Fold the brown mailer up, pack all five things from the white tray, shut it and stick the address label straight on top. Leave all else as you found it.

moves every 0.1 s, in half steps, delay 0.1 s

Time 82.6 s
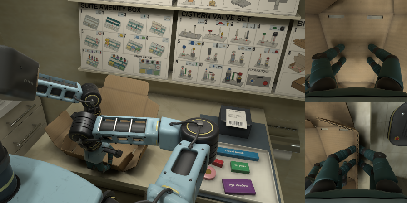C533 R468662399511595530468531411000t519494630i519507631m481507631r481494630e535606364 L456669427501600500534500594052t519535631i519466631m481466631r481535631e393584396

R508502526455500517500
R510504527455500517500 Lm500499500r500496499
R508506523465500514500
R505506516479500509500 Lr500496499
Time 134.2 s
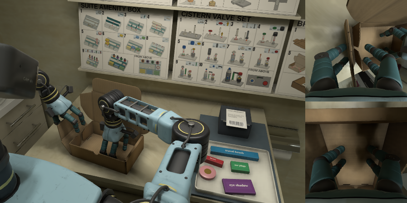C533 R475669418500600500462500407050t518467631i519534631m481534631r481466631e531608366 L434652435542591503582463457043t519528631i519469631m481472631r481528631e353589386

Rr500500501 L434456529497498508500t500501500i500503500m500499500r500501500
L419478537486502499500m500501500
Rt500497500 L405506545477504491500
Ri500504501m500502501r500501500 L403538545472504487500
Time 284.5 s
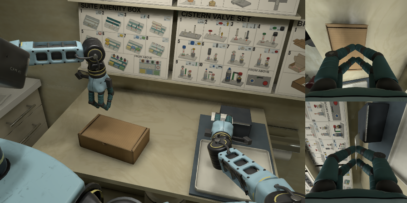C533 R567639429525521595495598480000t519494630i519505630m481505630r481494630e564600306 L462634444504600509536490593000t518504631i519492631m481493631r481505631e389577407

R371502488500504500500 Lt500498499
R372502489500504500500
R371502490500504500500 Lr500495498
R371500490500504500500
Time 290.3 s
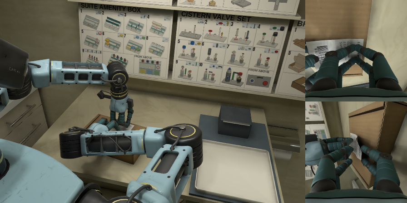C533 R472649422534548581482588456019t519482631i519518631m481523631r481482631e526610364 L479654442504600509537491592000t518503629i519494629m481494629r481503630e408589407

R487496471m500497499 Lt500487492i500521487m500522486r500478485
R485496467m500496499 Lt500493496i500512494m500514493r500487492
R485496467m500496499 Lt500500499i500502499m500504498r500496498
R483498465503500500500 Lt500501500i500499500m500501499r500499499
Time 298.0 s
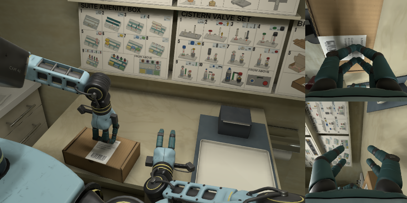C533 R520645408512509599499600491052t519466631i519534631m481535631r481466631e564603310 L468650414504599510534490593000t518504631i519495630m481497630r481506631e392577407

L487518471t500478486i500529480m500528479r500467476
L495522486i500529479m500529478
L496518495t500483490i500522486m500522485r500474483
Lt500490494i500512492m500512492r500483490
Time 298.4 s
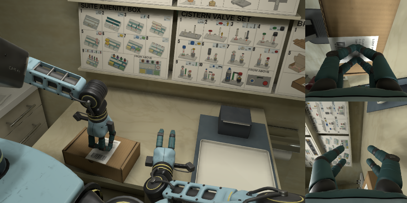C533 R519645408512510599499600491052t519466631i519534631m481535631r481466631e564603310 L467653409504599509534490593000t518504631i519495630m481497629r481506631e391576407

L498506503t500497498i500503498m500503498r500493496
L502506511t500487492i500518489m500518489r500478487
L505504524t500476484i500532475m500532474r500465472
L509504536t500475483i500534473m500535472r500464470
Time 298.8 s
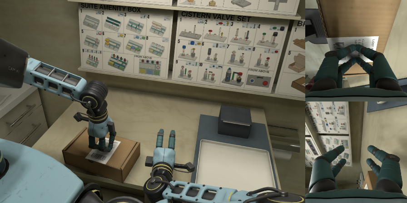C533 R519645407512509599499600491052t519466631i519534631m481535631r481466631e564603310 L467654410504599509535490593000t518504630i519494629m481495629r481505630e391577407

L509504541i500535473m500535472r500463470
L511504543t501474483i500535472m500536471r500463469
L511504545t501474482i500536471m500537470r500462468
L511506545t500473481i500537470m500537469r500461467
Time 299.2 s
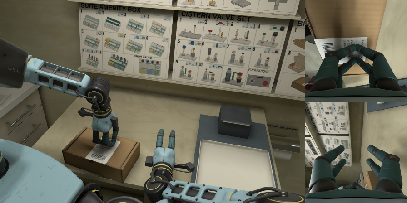C533 R519645408512509599499600491052t519466631i519534631m481535631r481466631e564603311 L469654416504600509535490593000t518503629i519494629m481495629r481505630e393579408

L511506545t500472481i500538469m500538468r500460466
L511506545
L507506537
Lt500472480
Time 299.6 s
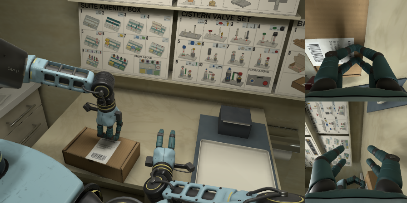C533 R519645408513509599499600491052t519466631i519534631m481535631r481466631e564603311 L471654424504600509535491593000t518503630i519494629m481495629r481504630e395581408

L499508512m500539467
L498508506
hold
hold
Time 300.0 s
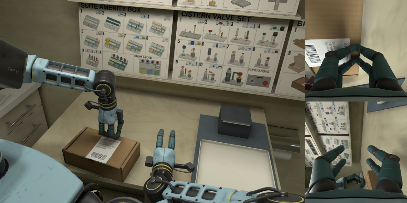C533 R519645408512509599499600491052t519466631i519534631m481535631r481466631e564603311 L472653426504600509535490593000t518503630i519494629m481495629r481504630e396582408

L498496499
L499484492
L495476479
L489472465r500460464
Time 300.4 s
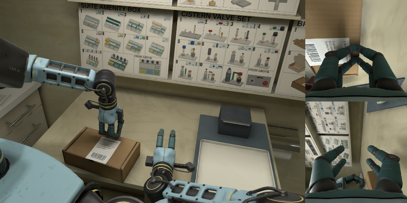C533 R520645408512510599499600490052t519466631i519534631m481535631r481466631e564603311 L472652425504600509535490593000t518503630i519494629m481496629r481505631e396581408

L480480443e480474493
L473490428e477474494
L467500419e476476492
L467502417
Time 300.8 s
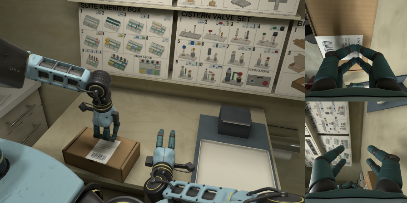C533 R520645408512509599499600491052t519466631i519534631m481535631r481466631e564603310 L469649416504599510534489593000t518503630i519494629m481496629r481505631e393577407

L467504419t500477485i500533476m500532475r500465472
L470506426t500483490i500525484m500525483r500473481
L479512448t500489494i500517491m500517490r500481488
L487518471t500496498i500507497m500507496r500491495
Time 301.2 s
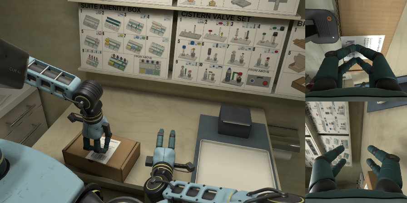C533 R519645408512509599499600491052t519466631i519534631m481535631r481466631e564603310 L464650402504599510535489593000t518503630i519494629m481496629r481505631e389573406

L494522488t500501500i500499500m500499500r500498499
L496524495
L498520496r500498498
L498512496
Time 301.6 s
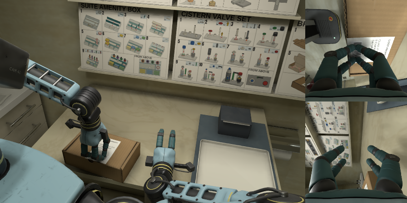C533 R520645408512510599499600491052t519466631i519534631m481535631r481466631e564603310 L463654400504599509534490593000t518505630i519492629m481493629r481506631e389574406

L498512499
R500500500 Lt500493496i500507497m500508496r500489494
Lt500482489i500524486m500524485r500473482
Lt501473481i500536472m500536471r500461468
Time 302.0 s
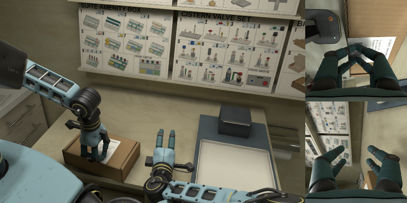C533 R519645408512509599499600491052t519466631i519534631m481535631r481466631e564603310 L463654399504599509535490593000t518505630i519494628m481495628r481506630e389574406

Lt501472480i500536470m500536469r500461466
Lt500473481i500536471m500536470r500461467
Lt500473481r500461467
hold
Lt500472481i500536471r500460467
R502496501t500494500i500506500m500505500r500494500 L499506502m500537470
R515484503t500486500i500515500m500514500r500485500 L498494499i500537471
R531470508e501502454 L497480498t500472481r500460466
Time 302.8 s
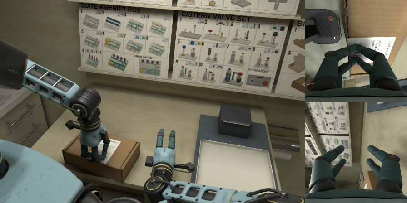C533 R520645408512510599499600491054t519465631i519535631m481535631r481465631e564603310 L463654400504599509534490593000t518504629i519495628m481496628r481505629e389575406

R543460509e503500441 L497466498m500538469
R545458506e499504440 L496460495500502500500m500537469
R530468502 L494472495t500484489i500525483m500525482r500471479
R514484501 L491486496501500498500t500508499i500498498m500496498r500500496
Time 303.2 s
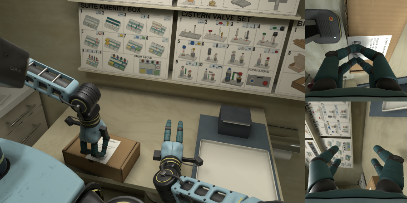C533 R526639409512510599499600490080t519452631i519548631m481548631r481452632e564603301 L463650400504600509535490593000t518504630i519495629m481497629r481506631e388573406

Rt500499500 L490496497504500498500t500526501i500476502m500474502r500523500
L490500497t500525502i500473503m500472502r500526501
L489500495504500498500t500519502
L489498495m500489501
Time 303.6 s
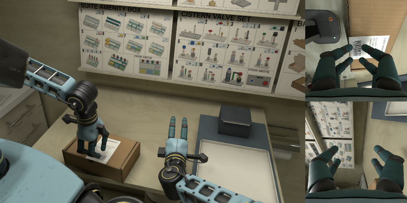C533 R528638410512510599499600490081t519452631i519549631m481548631r481451631e564604299 L462648399505599511535488593029t518524631i519479630m481479630r481521631e386572405

L489498495504500498500
L491498496
L491500496503500500500
L491500496503500500500
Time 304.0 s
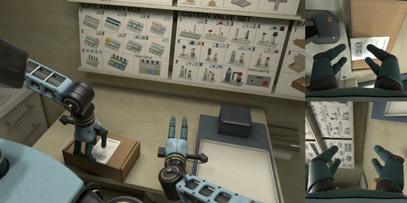C533 R528638410512510599499600491081t519451631i519549631m481548631r481451631e564604299 L460648398506599513535486593047t518532631i519469631m481468631r481532631e385571405

L491502496504500498500
L491504496507500497500
L492512494517500493500
L490520493530500490500
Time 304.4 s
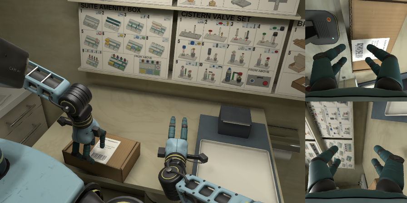C533 R528638410512510599499600491081t519451631i519549631m481548631r481451631e564604299 L459648398507599515535484592047t518532631i519468631m481468631r481532631e384570405

L491528491539500487500
L496530492543500485500
L498528499538500485500
L501522508532500486500e536490491
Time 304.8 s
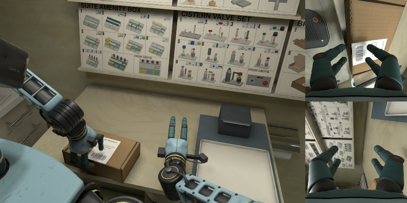C533 R528638410512510599499600491081t519451631i519549631m481548631r481451631e564604299 L458653398513593535533463587048t518532631i519468631m481468631r481532631e387567403

L506514522e521496495
L511506535
L515502543
L515500548
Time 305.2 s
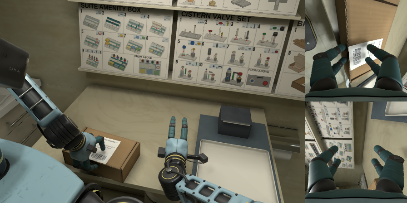C533 R528638410512510599499600491081t519451631i519549631m481548631r481451631e564604299 L460656401518586547530449581048t518532631i519468631m481468631r481532631e391566402

L515500548
L514498545t500501500i500499500r500501500
L509488529500500500500m500500499
L500474510493500503500t500506499i500494500m500494499r500506500
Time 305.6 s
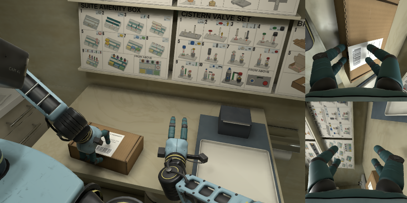C533 R528638410512510599499600491081t519451631i519549631m481548631r481451631e564604299 L463656409518586547530449581048t518532631i519468631m481468631r481532631e390568403

L492458501483500507500t500517500i500482500m500480499r500517500
L486448502472500512500t500518500i500481500m500480500r500518500
L484442508463500513500i500487500m500487500
L483442513458500514500
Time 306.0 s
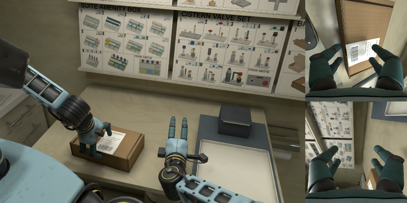C533 R528638410512509599499600491081t519451631i519549631m481548631r481451631e564604299 L462650411515591540532458585077t518547632i519454631m481453631r481545631e386567403

L478446516457500515500
L468450516457500515500e476510505
L443452520470502510500
L416456523
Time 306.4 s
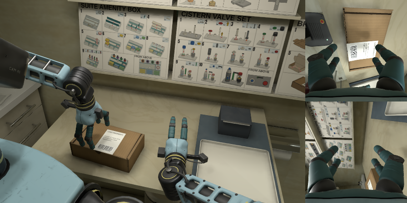C533 R528638410512510599499600491081t519451631i519549631m481548631r481451631e564604299 L459641413506599516534483592087t518552631i519449631m481449631r481551631e381569404

L394460527496500502500
L382466526
L380468529
L380470529
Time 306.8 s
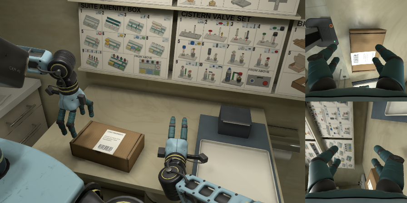C533 R528638410512509599499600491081t519451631i519549631m481548631r481451631e564604299 L443633418505599509535490593087t518552631i519449631m481449631r481551631e365570401

L380470529e403524457
L385472525
L419480516
L457490508
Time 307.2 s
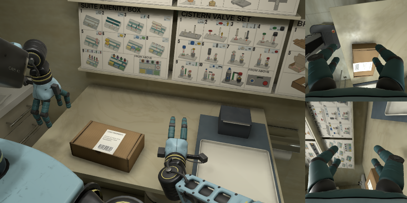C533 R528638410512510599499600491081t519451631i519549631m481548631r481451631e564604299 L423628423505599509535490593087t518552631i519449631m481449631r481551631e347574394

hold
hold
hold
hold
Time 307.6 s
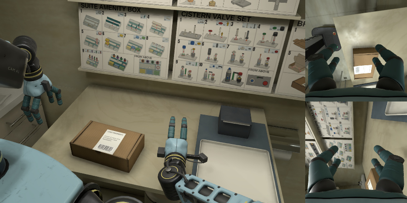C533 R528638410512510599499600490081t519451631i519549631m481548631r481451631e564604299 L417627424504600509535490593087t518552631i519449631m481449631r481551631e343576392

hold
hold
hold
R501500498 L501498498
hold
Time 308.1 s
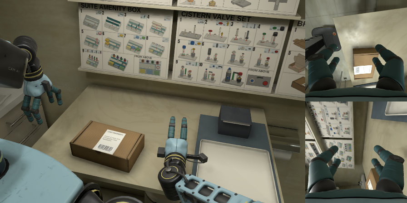C533 R528638410512510599499600491081t519451631i519549631m481548631r481451631e564604299 L417627424504600509535490593087t518552631i519449631m481449631r481551631e343576392

R501500498 L500498497
hold
hold
hold
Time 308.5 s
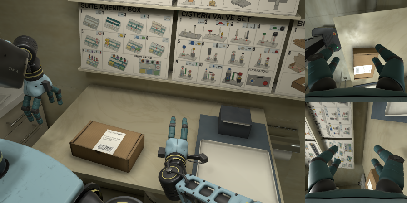C533 R528638410512510599499600491081t519451631i519549631m481548631r481451631e564604299 L417627424504600509535490593087t518552631i519449631m481449631r481551631e344576392

hold
hold
hold
hold
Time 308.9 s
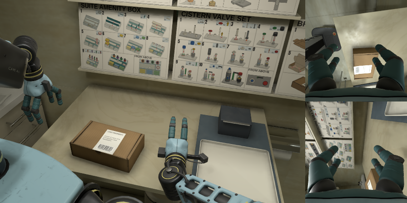C533 R528638410512510599499600491081t519451631i519549631m481548631r481451631e564604299 L417627424504600509535490593087t518552631i519449631m481449631r481551631e344576392

done
